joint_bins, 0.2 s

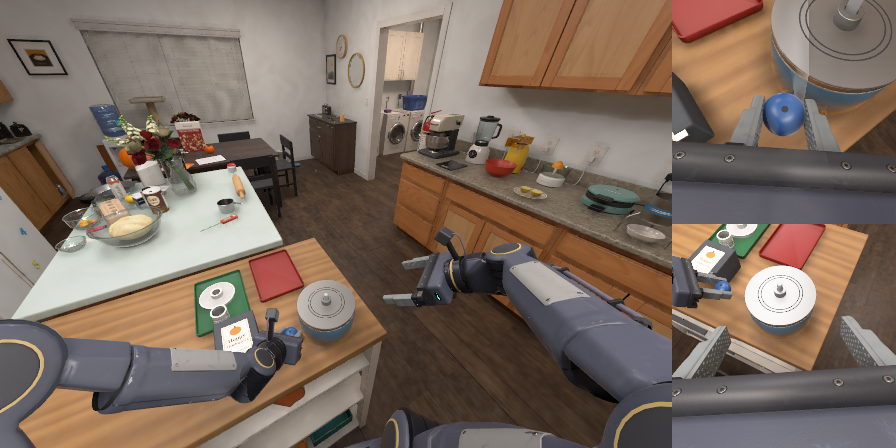R joints 44 -25 -10 120 40 66 78, 306 -356 317, 71 35 -61, 48 -88 4, 110. L joints -22 47 19 121 39 -33 123, 435 -113 109, 58 -48 -65, -64 -77 -1, 38. Torso joints 575. Base. Camera 49 -44 728, 73 -40 -55, -48 -87 0

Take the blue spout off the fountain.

128 128 128 128 128 128 128 255 145 152 132 135 97 103 143 65 128 128 128 128
